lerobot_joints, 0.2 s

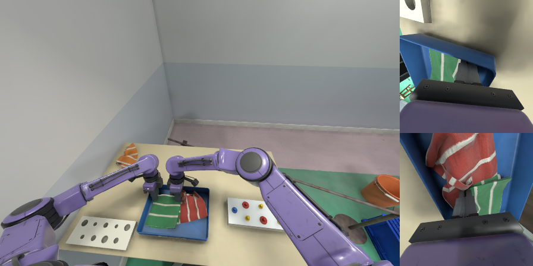R joints 89 -16 52 63 -30 -74 -4, 379 126 834, -33 1 -94, -94 3 33, 4. L joints 43 55 112 105 -67 -113 -9, 381 243 833, -33 -2 -94, 94 -3 -33, 3. Torso joints 816. Base. Head 3 44. Camera 132 5 1536, 72 4 -70, 5 -100 0
{"right_j1.pos": 89.0, "right_j2.pos": -16.5, "right_j3.pos": 51.9, "right_j4.pos": 62.7, "right_j5.pos": -29.7, "right_j6.pos": -74.1, "right_j7.pos": -4.4, "right_grip.pos": 4, "left_j1.pos": 43.3, "left_j2.pos": 55.3, "left_j3.pos": 112.5, "left_j4.pos": 104.8, "left_j5.pos": -67.1, "left_j6.pos": -112.6, "left_j7.pos": -8.8, "left_grip.pos": 4, "t1.pos": 816.0, "forward.pos": 0.0, "left.pos": 0.0, "turn_left.pos": 0.0, "pan.pos": 3.1, "tilt.pos": 44.0}

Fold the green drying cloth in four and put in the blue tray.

{"right_j1.pos": 88.8, "right_j2.pos": -16.6, "right_j3.pos": 51.8, "right_j4.pos": 62.4, "right_j5.pos": -29.8, "right_j6.pos": -74.1, "right_j7.pos": -4.5, "right_grip.pos": 20, "left_j1.pos": 43.3, "left_j2.pos": 55.4, "left_j3.pos": 112.5, "left_j4.pos": 104.8, "left_j5.pos": -67.1, "left_j6.pos": -112.6, "left_j7.pos": -8.9, "left_grip.pos": 20, "t1.pos": 815.9, "forward.pos": 0.0, "left.pos": 0.0, "turn_left.pos": 0.0, "pan.pos": 3.1, "tilt.pos": 44.0}
